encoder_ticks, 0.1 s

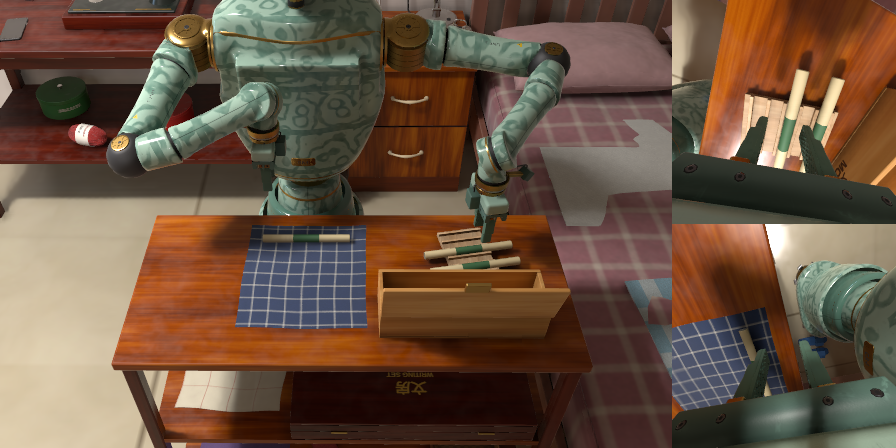R joints 81 23 -79 139 -150 135 153, 289 -70 121, -1 0 -100, -100 1 1, 40. L joints 79 84 -81 119 -128 95 107, 398 407 68, 1 0 -100, 99 16 1, 42. Torso joints 254. Base. Camera 1443 115 1090, -72 -2 -69, -2 100 -1
2972,2307,1154,3632,344,3581,3794,40,2947,2999,1127,3402,595,3130,3260,42,254,0,0,2048

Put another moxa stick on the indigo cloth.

2972,2308,1154,3632,344,3581,3793,40,2940,3026,1135,3352,620,3116,3200,42,254,0,0,2048
